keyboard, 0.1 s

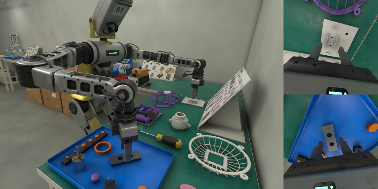R -42 336 394, 0 100 0, 33 0 -95, 52. L 364 316 920, 0 100 0, 50 0 86, 54. Base. Camera 375, 1 33 94, 100 -3 0

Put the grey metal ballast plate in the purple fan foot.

R> d1 f7 w1
